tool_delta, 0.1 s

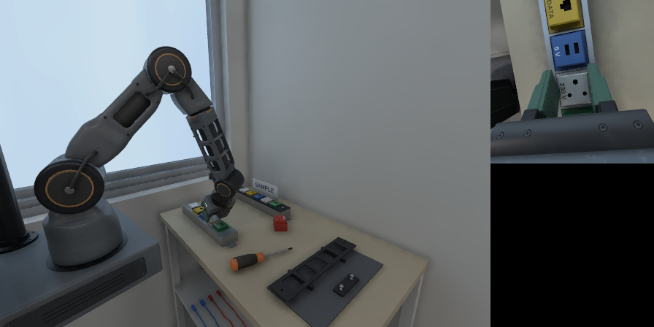R -126 378 731, -39 79 48, 79 2 62, 38. Base. Camera 438, -1 26 97, 100 2 0

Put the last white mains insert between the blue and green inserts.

R502500498499500499537 B500500500
